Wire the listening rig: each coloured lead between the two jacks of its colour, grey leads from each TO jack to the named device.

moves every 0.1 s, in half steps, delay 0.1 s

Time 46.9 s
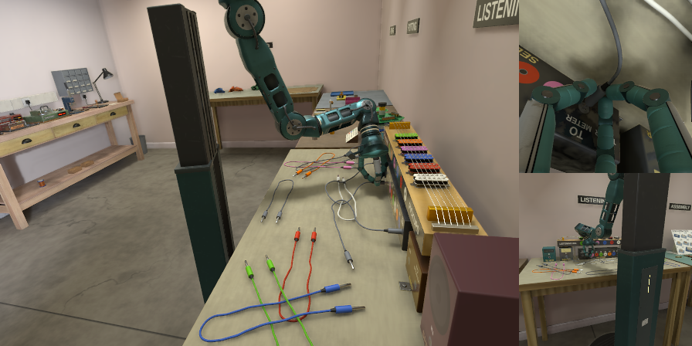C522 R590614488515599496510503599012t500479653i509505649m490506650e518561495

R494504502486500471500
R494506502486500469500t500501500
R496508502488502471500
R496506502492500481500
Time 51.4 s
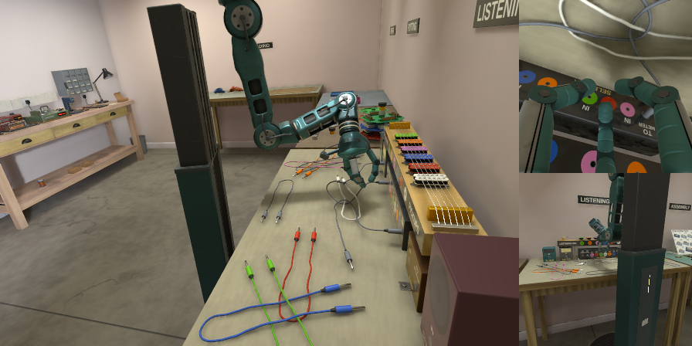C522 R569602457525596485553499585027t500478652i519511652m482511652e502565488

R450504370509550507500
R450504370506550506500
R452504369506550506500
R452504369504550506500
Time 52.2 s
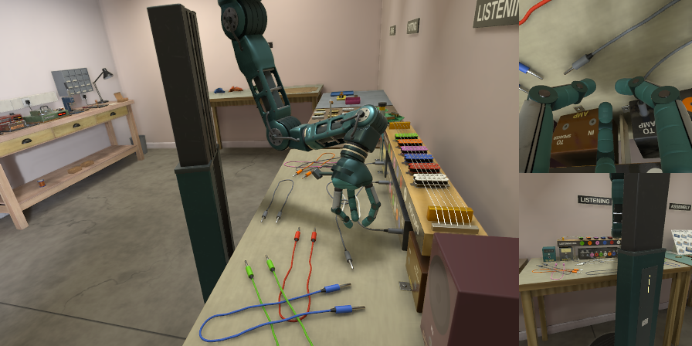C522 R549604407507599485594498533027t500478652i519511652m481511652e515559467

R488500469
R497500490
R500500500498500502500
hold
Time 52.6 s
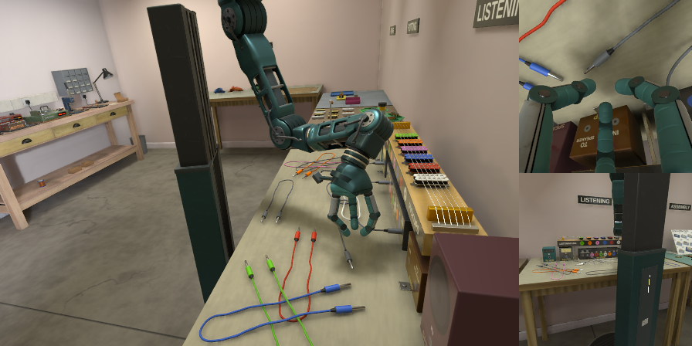C522 R547604403505599485596499528027t500478652i519511652m481511652e516558463

hold
R502500500
hold
hold
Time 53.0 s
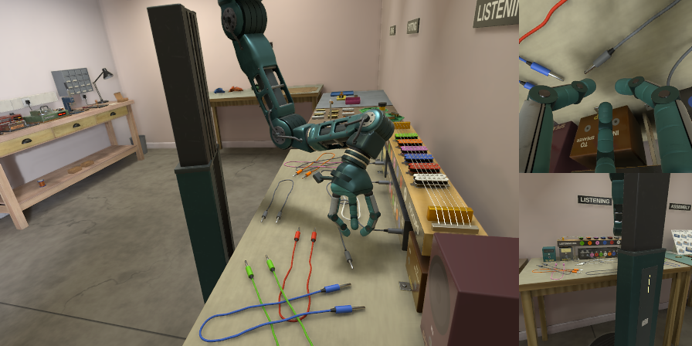C522 R548604403505599484596500528027t500478652i519511652m481511652e516557464

R502500502
hold
R502500500
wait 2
R496518502504506502500
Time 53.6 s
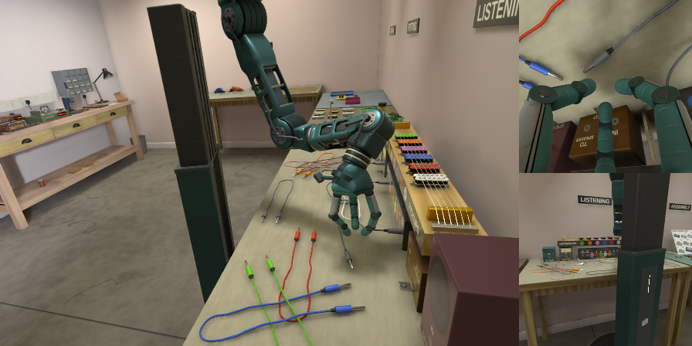C522 R548604403505599484596500528027t500478652i519511652m481511652e517557463

R492540505508514505500
R490566507513522509500
R491580509515526513500
R492570507511520509500
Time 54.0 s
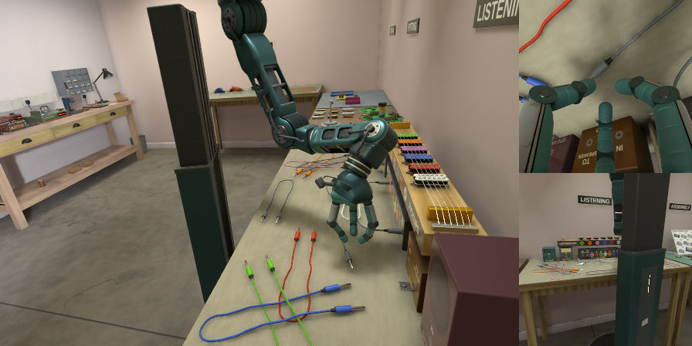C522 R546614404499600491599503517027t500478652i519511652m481511653e520555459

R496548502506510506500
R498524502
hold
hold
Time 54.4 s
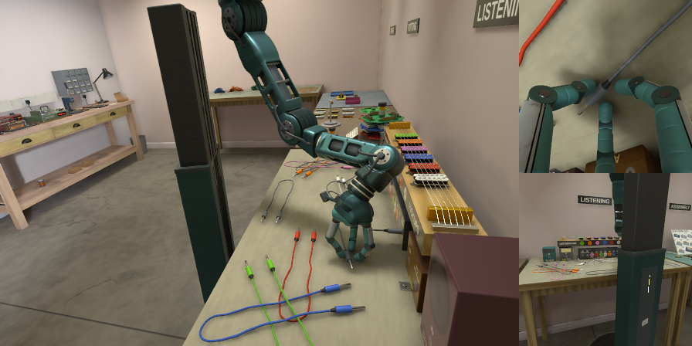C522 R546622405495600495599506510027t500478652i518511651m481511652e522553457

Ri501501501
Rt500503500i500500501m503499500
R498504500t500505500i498499501m504497500
Rt500505500
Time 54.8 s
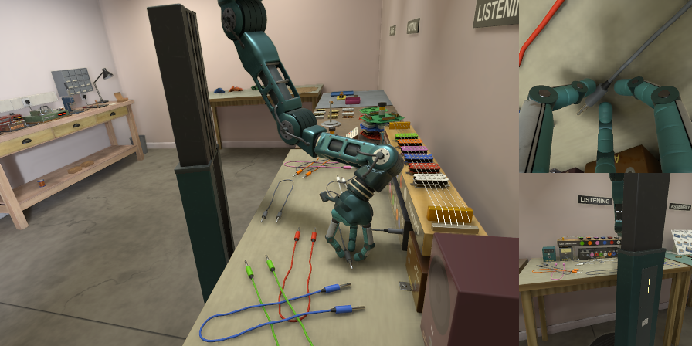C522 R545622405495600495599506510025t500479652i518510652m482510653e522553457

R498506500t500505500i497498501m505497500
R498508498t500505500i497498501m505497500
Rt500500499i497498501m505497500
R498510498t500505498i496498498m505497497
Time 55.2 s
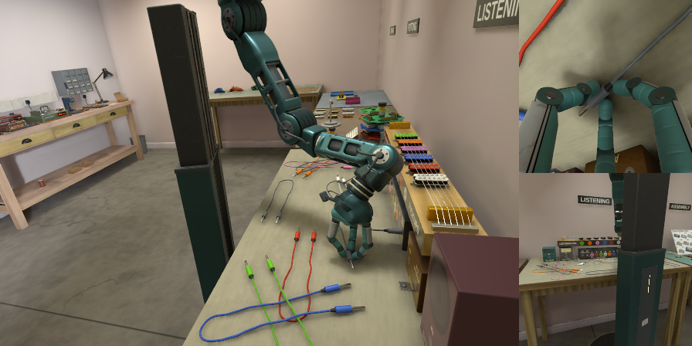C522 R545622405495600495599505510018t500483653i516509652m486508653e522553456

Rt500513494i487492493m515492491
Rt500520490i480488487m522487485
Rt500522489i479488486m523486484
Ri481489488
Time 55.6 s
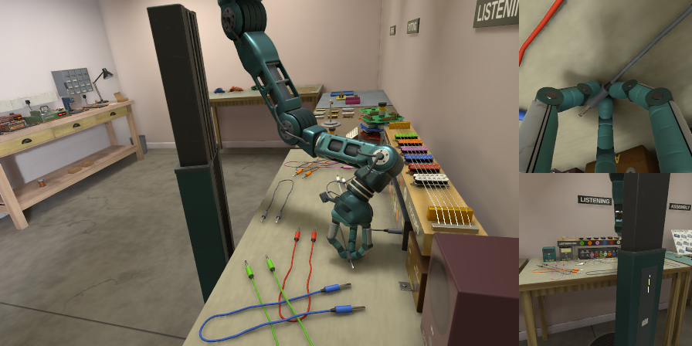C522 R545623405495600495599506510011t500484653i510506650m490506651e522553456

hold
R500504502
R498486502
R498466500500494500500
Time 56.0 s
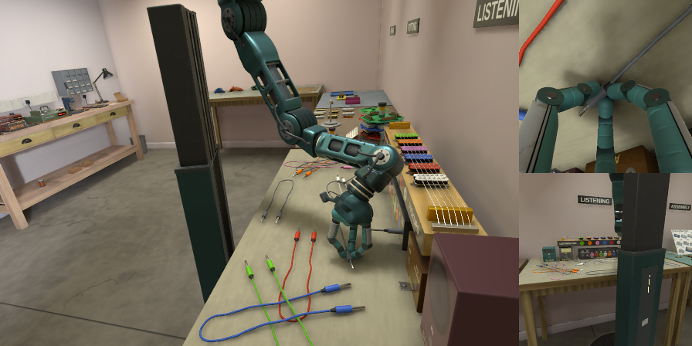C522 R545622405495600495599506510008t500483653i509505649m491505650e522553457

R499446492502476498500t500520490i487492491m517490489
R499442486504454498500t500517492i490494494m513493492
R499454482504436496500
R498474480502428496500
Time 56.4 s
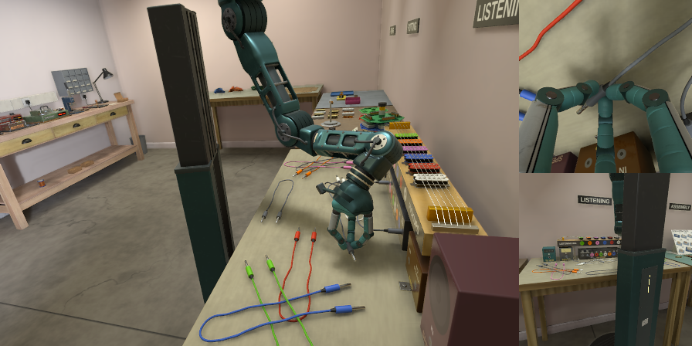C522 R545612403497600496595504532008t500482654i509505649m492505650e518556460

R500488478502424496500
R500494476502424496500
R500500476500424496500
R502502476498424496500
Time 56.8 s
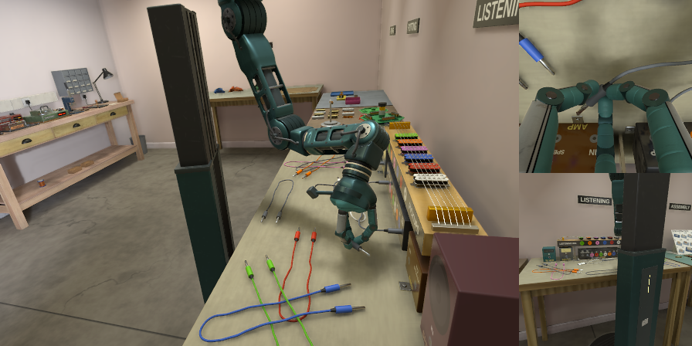C522 R546610398502600497565500576008t500482654i509505650m492505650e513559464

R508506477498426496500t500519491i489494493m514492491
R514510477498432494500
R520516478498450496500
R523520484498470498500t500520490i487492491m516491489
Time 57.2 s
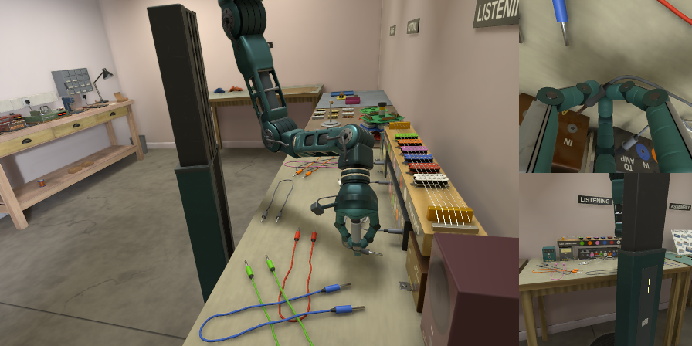C522 R548611394507600499521500598008t500482654i509505649m492505650e509560465

R517514491t500521489i485492490m517490488
Rt500522488i485491489m518490487
Rt500523487i484491488m519489486
hold
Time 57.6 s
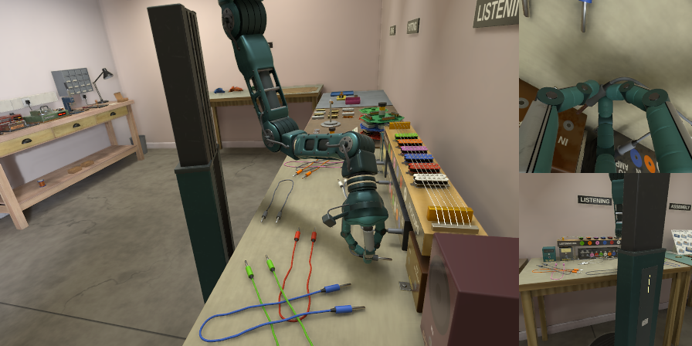C522 R551614392507600499512501599008t500483653i508505649m492504650e510559464

Rt500523488i484491489
R500500500
hold
R500500498
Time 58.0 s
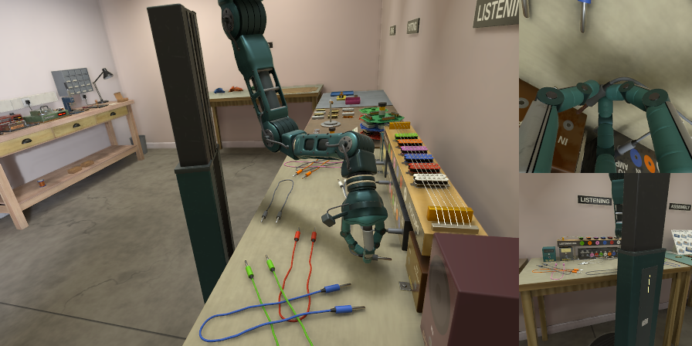C522 R551614392507600498513501599007t500483653i508505649m492504650e510559464

R498500498
hold
hold
hold
R516500497500494498500
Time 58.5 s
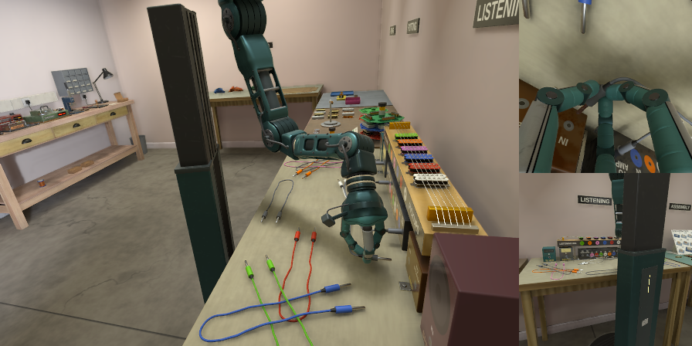C522 R550614392507600498513501599007t500483653i508505649m492504650e510559464

R531502492498488498500
R541502489498488500500
R541500489498490500500
R533500491
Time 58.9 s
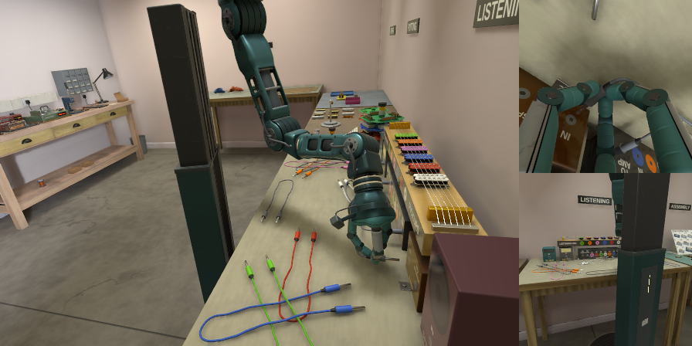C522 R557614390507600498506502600007t500483653i508505649m492504650e514557461

R525500492498498496500
R520498494498500494500
R518498495497500492500
hold
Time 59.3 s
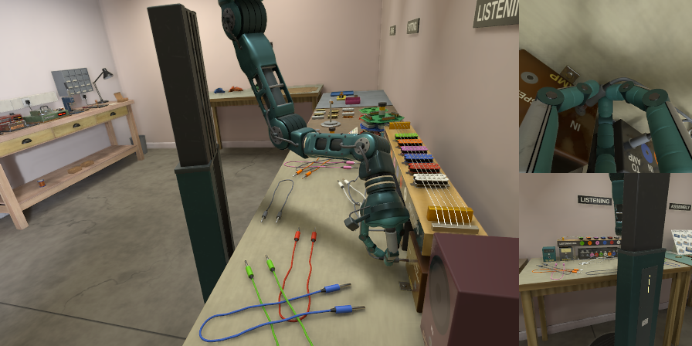C522 R562614389510599497505503600007t500482654i508505649m492504650e515556460

R508498497500500496500
hold
hold
R500498498t500518491i489493492m514491490
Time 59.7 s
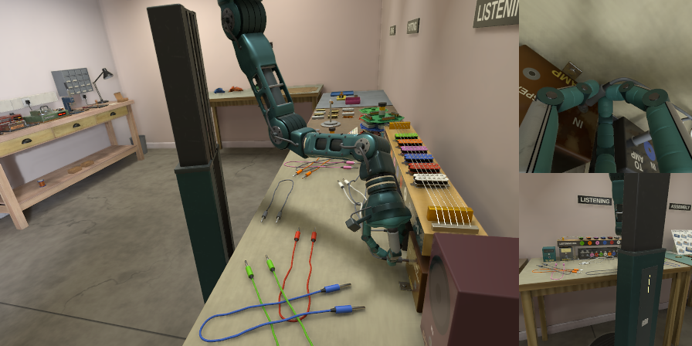C522 R563614389512599497505502600007t500482654i508505649m493504650e515556460

R498498500t500506498i496498498m505497497
Rt500499500i501500500m499500500
R498500500498500496500t500499500i501501500m499501500
R496502500495500490500t500499499i502501500m498501500
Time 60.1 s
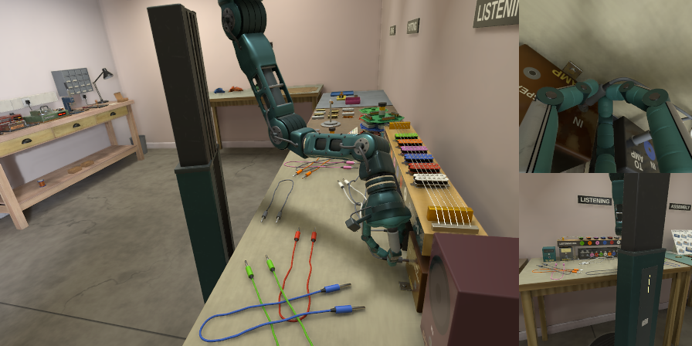C522 R563614389512599497505503600010t500480654i509505649m492505650e515557460

R494502502493502483500t500499499i502501500m498501500
R492504503490504477500t500497499i503502500m497502500
R492506503490506471500t500498500
R492508503488506469500i503502501
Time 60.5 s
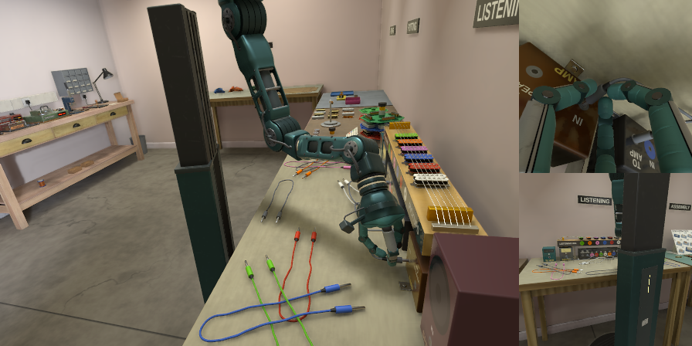C522 R562614389525596491507508599014t500478653i510506648m489506650e509560466

R494508502488504471500
R496508502493502483500
Ri503502501
Ri503502502
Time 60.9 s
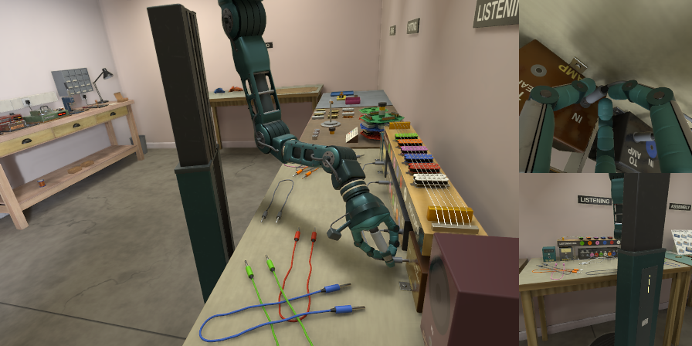C522 R561615389540590484512513598016t500477654i511506648m488507650e504562471

R500504500500500500500i504502502
hold
hold
R502504500500502500500t500506499i507504505m499501502
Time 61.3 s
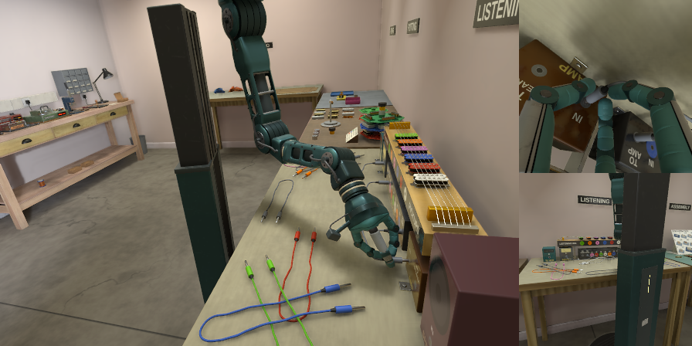C522 R561615389541590483512513598016t500477654i511506648m488507650e504563471

Rt500508499i504502505m501500502
Rt500507499i502501504
Rt500501499i499500502m503498500
Ri503502501m504498500
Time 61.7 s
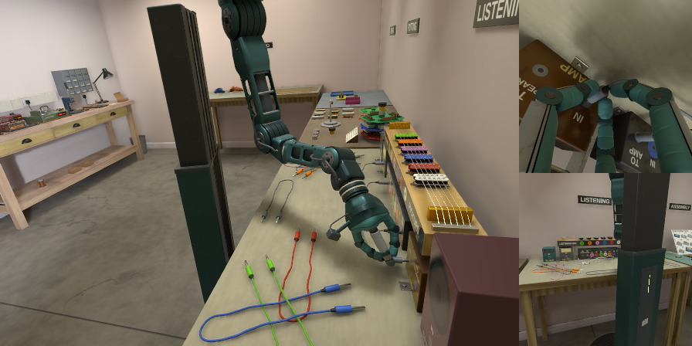C522 R562615389541590483513513598014t500482654i513507652m488507652e504563471

Rm504498500
Rt500503499i499500500m501499499
Rt500511496i489494495m511494493
R502502502502500506500t500520490i479488487m521488484
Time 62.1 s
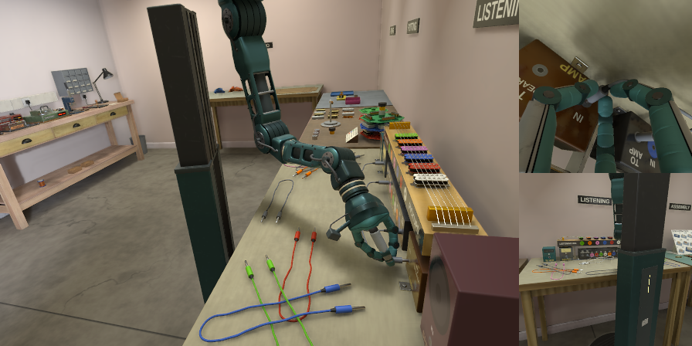C522 R562615389541590483513513598013t500482653i513507651m490506652e504563471

R508500499505498510500t500525486i473485480m527485478
R514500497i476486482
R520502494i480488484m525486480
R527502492500500500500
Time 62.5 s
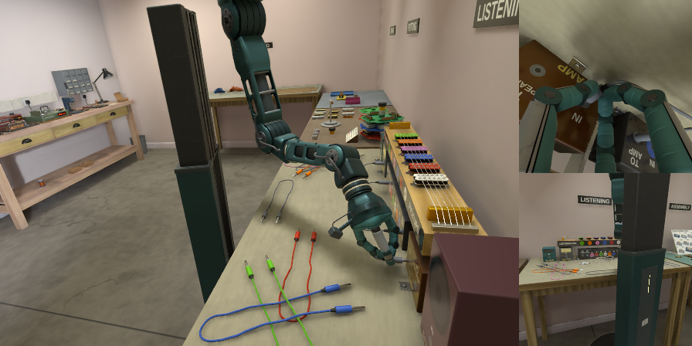C522 R562615389537592485512512599006t500482653i506503648m493504651e506562469

R531502490
R531502490
hold
hold
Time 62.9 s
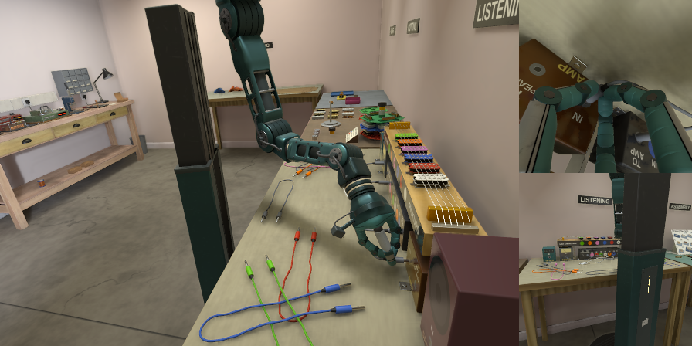C522 R563615389535592485512512599006t500482653i506504648m493504650e507561468

R525504492
R519504492
hold
hold
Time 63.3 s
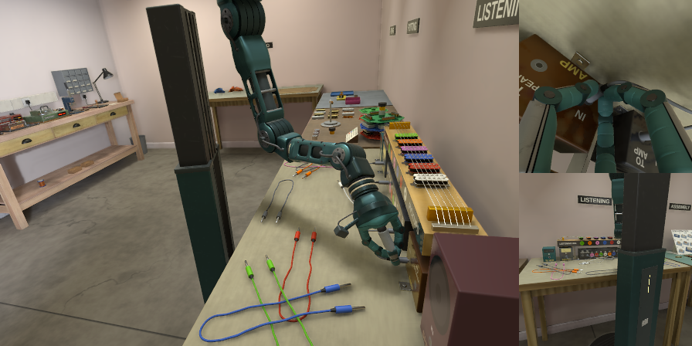C522 R565615389536592485512512599006t500482653i506503648m493504651e507561468

hold
R520502494
R525502492
hold
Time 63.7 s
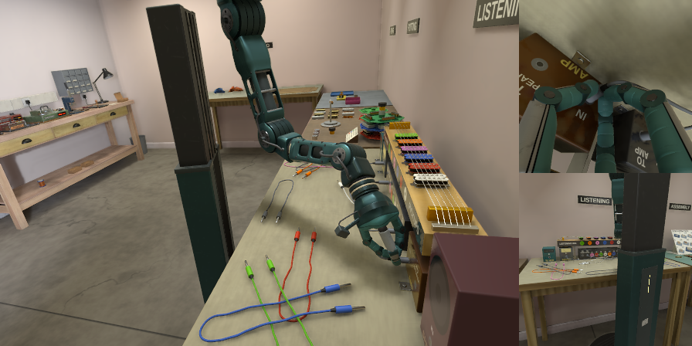C522 R565614389536592485512512599006t500482653i506504648m493504650e508561467

R525502492
hold
hold
hold
